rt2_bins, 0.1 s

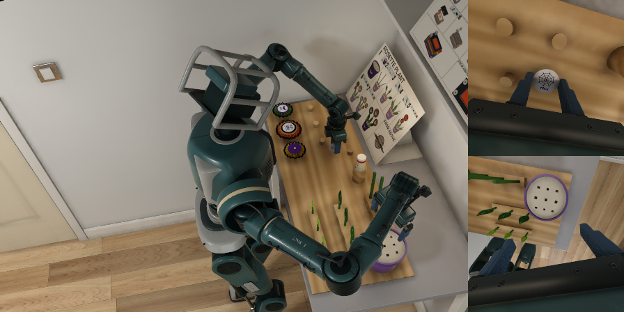R 449 -257 302, -5 10 -99, 36 -92 -11, 110. L 452 261 65, 0 0 -100, -1 -100 0, 43. Base. Camera 5 -1004 1609, 2 65 -76, 98 -15 -10

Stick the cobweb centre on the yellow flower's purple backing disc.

0 128 128 128 128 128 128 0 112 132 132 128 128 128 160 128 128 128
